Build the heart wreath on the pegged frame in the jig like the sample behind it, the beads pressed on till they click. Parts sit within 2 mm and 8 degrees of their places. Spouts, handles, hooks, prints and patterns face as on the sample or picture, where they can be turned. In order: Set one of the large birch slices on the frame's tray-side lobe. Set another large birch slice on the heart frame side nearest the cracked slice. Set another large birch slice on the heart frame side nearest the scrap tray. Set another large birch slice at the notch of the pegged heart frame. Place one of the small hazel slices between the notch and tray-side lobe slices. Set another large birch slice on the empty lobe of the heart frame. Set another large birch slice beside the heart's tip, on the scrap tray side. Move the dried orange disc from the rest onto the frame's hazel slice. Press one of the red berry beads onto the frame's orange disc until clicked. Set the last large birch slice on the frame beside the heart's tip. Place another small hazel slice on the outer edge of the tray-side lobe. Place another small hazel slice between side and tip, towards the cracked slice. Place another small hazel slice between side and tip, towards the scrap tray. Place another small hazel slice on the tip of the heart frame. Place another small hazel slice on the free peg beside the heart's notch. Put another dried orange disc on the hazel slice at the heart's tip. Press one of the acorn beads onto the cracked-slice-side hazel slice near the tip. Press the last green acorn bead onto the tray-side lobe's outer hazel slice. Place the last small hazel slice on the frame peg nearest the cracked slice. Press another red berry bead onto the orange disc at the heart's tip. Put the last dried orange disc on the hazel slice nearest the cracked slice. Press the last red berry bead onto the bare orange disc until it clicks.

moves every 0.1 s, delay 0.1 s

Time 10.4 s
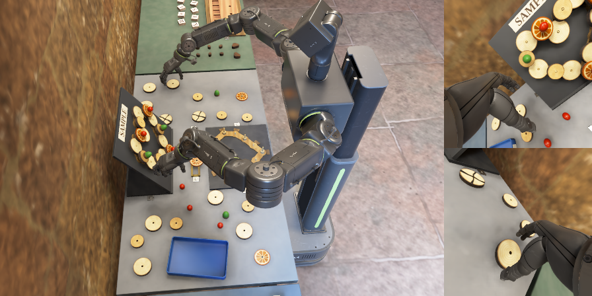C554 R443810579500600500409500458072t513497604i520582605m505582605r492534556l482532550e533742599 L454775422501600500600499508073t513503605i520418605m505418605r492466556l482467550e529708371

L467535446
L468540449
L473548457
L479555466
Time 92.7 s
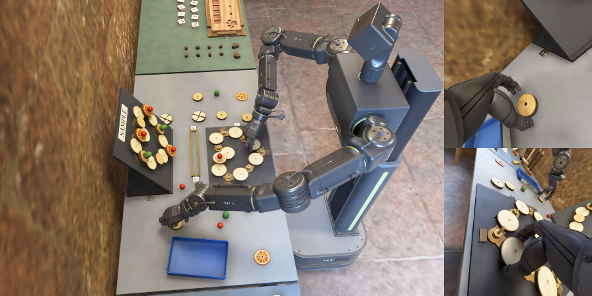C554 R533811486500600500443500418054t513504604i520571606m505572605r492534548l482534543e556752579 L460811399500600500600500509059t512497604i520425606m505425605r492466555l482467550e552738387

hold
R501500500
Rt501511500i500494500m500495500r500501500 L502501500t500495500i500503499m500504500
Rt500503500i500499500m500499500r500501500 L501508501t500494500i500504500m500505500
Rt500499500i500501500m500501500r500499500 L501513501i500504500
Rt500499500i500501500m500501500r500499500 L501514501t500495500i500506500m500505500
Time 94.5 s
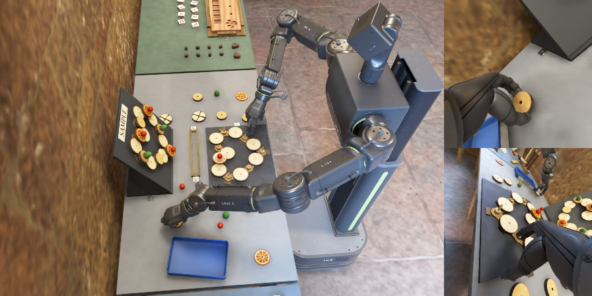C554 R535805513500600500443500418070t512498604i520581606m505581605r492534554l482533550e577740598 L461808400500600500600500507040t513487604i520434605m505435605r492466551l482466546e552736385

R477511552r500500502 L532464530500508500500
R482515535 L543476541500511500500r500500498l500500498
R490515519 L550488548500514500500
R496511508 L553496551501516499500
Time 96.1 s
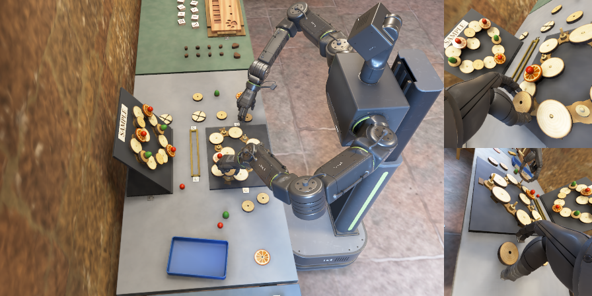C554 R528811527500600500442500418070t512498604i520581606m505581605r492534556l482533550e583738601 L508802447499600500591501458040t513487605i521434605m505435605r492464547l481464543e559726375

hold
hold
hold
L500500499
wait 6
Rt500505500i500496500m500495500 L501500499
L500501499
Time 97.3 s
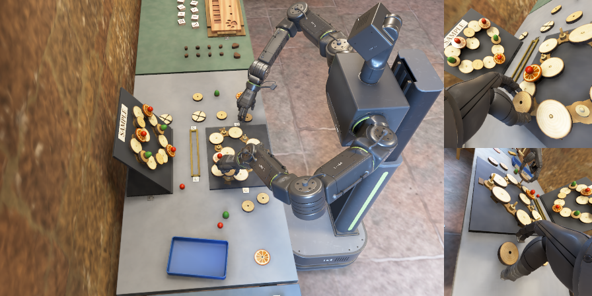C554 R528811527500600500442500418069t513499604i520580606m505581605r492534556l482533550e583738601 L508802447499600500591501458040t512487605i521434605m505435605r492464547l481464543e559726375

Rt500505500i500496500 L500503499t502484497
Rt500501500i500501500m500499500 L500505499
R501499499t500506500i500498500m500497500r500500499l500500499 L501506499
Rt500501500i500499500m500498500r499500500l501500500 L501506499
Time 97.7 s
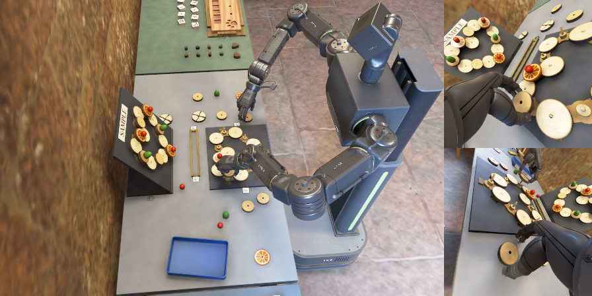C554 R528811527500600500442500418061t513503605i520578606m505576605r492534555l482533550e583738601 L507804447499600500591501458040t513487605i521434605m505435605r492464547l481464543e559727375

Rt500504500 L501506499
Rt500498500i500499500 L501506500
L501506500
L501506500
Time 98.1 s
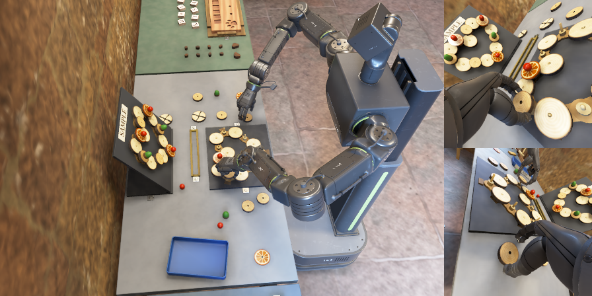C554 R528811527500600500442500418058t513505605i520576606m505575605r491534555l482533550e583738601 L507806447499600500591501458040t513487605i521434605m505435605r492464547l481464543e559729376

L501507499
L501507499
L501505499
hold
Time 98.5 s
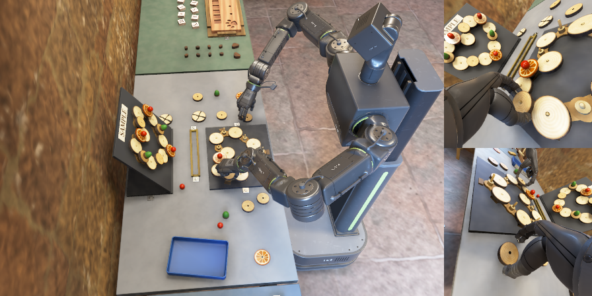C554 R528811527500600500442500418058t513504605i520575606m505575605r491534556l482533550e583738601 L507808447499600500591501458040t513487605i521434605m505435605r492464547l481464543e559730376

hold
hold
R502507499t500502500i500498500m500497500 L501500500t501488498i499506499m500505499
R502513499t500505500i500496500m500495500 Lt500496500i500502500m500502500
R502515499 Lt500501500i500499500m500499500
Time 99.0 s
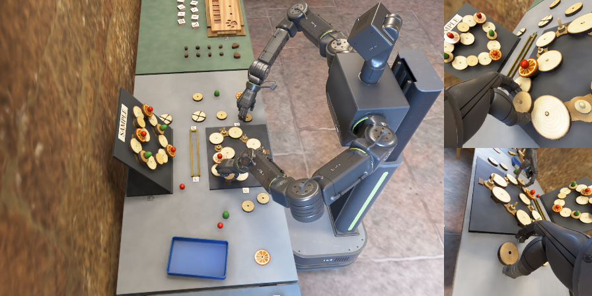C554 R529812527500600500443500418057t513504605i520574606m505573605r491534556l482533550e583739600 L507809447499600500591501458040t513487604i520434605m505435605r492464547l481464543e558731376

R501511499t500504500i500496500m500495500 Lt500501500i500499500m500499500
R501506499t500504500i500496500m500495500 Lt500501500i500498500m500498500
Rt500504500i500496500m500495500 L502498499t500502500i500497500m500498500
Rt500504500i500495500m500495500 L502492499t500506500i500495500m500494500r500501501l500501501
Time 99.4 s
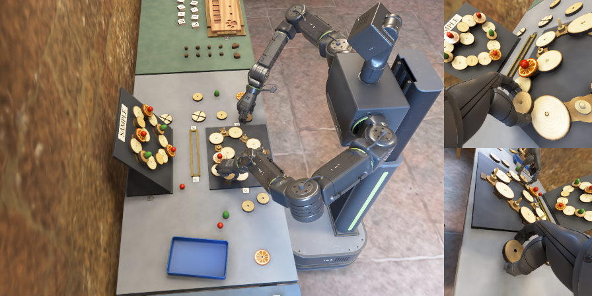C554 R529815527500600500443500418046t513510605i520569606m505568605r491534556l482533550e582740600 L507809447499600500591501458045t513490605i521432605m505433605r492464547l481464543e558731376

Rt500504500i500495500m500495500 L502486498t500507500i500493500m500493500r500502503l501502504
Rt500499500i500495500m501500500 L507482490499500500500i499495500r500501505l500501503
R501500500t500501500i500499500m500499500 L513482479r500501504l501501505
R501495500t500507499i499497499m500497499r500500499l500500499 L524487462499500499500t500501500l500501503e531487468
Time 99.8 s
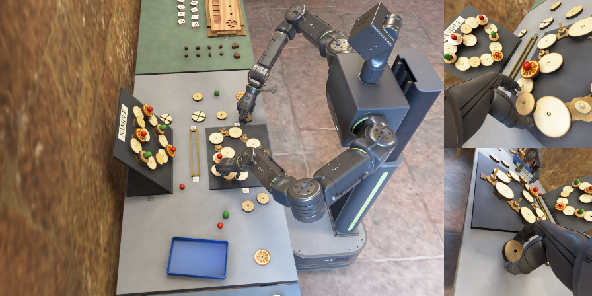C554 R529815527500600500443500418043t513510605i520566606m505567605r491534556l482533550e582740600 L508805445499600500591501458058t513496605i520426605m505426605r492466551l482466546e561728373

R502488500t501514498i499495499m500494499r500500497l500500498 L531492449r500500502l500501503e544490459
R501475497500501500500t501517498i499493499m500492498 L536499442r500500502l500501502e554500456
R501465492t501515498l501500498 L537505441e560508457
R498461476500503500500t501515498i499491499m500491498r500500498l501500498 L532514450r500500502e552514467
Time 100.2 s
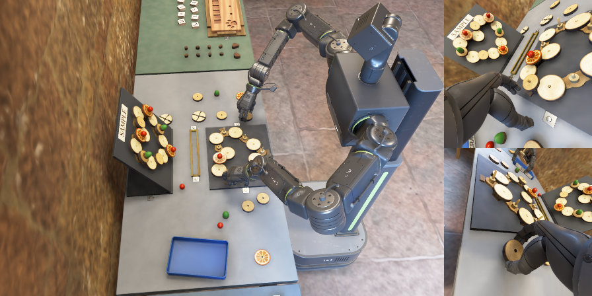C554 R529811527500600500442500419041t513513604i520566605m505566605r491534553l482533548e584738601 L518802430500600500591500458058t513497605i520425605m505426605r492466553l482467549e577727359

R496463459500505500500r500500498 L525521462
R493474442500508500500r500500498l500500498e454505478 L515523477e521516488
R492486435500510500500t501516497r500500498l500500498e443511466 L507519488e510514494
R493497438500510501500e445515463 L503512495
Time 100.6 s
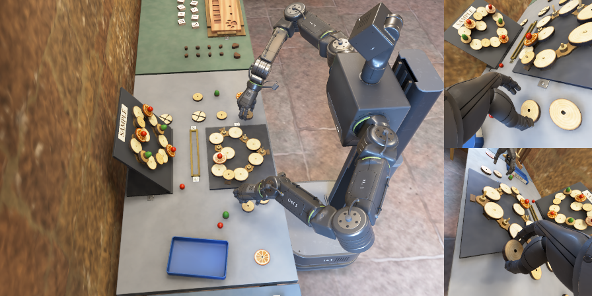C554 R527800513500600500437501422040t513512605i520565605m505565605r491534551l482533546e572739595 L525808417500600500591500458059t513497605i520425605m505426605r492466555l482468550e588732354

R495503447499509501500r500501498l500501498e455517464
R498506463499507501500
R499507477
R500506490r500501498l500501499
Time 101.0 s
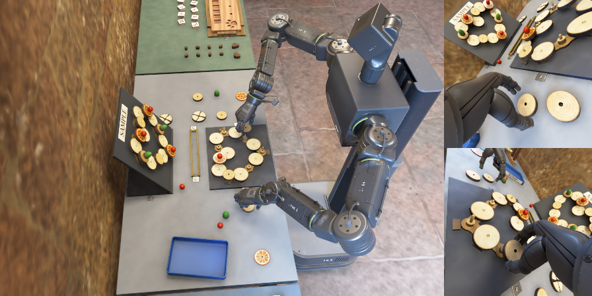C554 R525801497500600500430500429040t513512604i520565605m505565605r491534549l482534544e559744585 L526811416500600499591500458059t513497605i520425605m505426605r492466555l482468550e588733353

hold
hold
hold
hold
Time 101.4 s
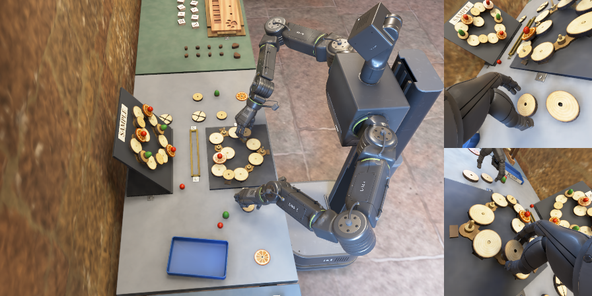C554 R525802495500600500429500429040t513512604i520565605m505565605r492535547l482535543e559745584 L526811417500600499591500458059t513497605i520425605m505426605r492466555l482468550e588733353

hold
hold
R501500501 L500499501
hold
hold
L501499501
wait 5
R501500500
R501501500
R501503501
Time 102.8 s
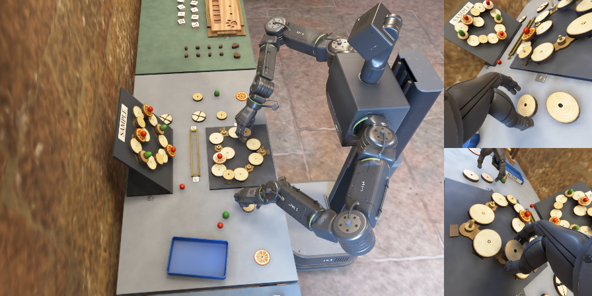C554 R525802495500600500429500429040t513512604i520565605m505565605r492535547l482535543e559745584 L526810417500600499591500458059t513497605i520425605m505426605r492466555l482468550e588733354

R501505501
R500506501
R500506500
R501506500
